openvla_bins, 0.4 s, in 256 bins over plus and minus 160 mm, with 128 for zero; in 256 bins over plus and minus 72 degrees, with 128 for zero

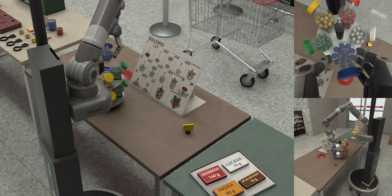R -219 -258 2473, -18 93 31, -88 -29 36, 67, tips 0 -44 175, 30 46 178, 0 46 178, -30 30 176. Base. Camera 1493, -1 -82 -58

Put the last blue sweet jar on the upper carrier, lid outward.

125 148 141 128 128 128 87 128 128 128 128 128 128 128 128 128 128 128 128 128 128 128
